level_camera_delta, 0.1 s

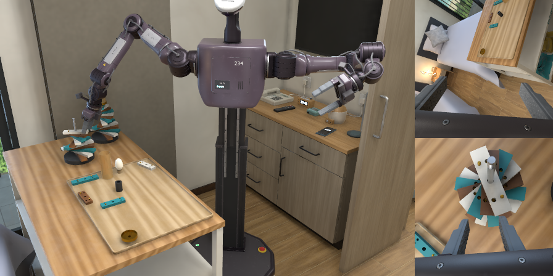R -592 769 1824, -38 92 8, 23 1 97, 44. L 395 479 1362, -86 50 -10, 39 77 51, 110. Base. Camera 951, 0 41 91, 100 0 0

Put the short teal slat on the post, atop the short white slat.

R500508483499518497500 L500500500 B500500500
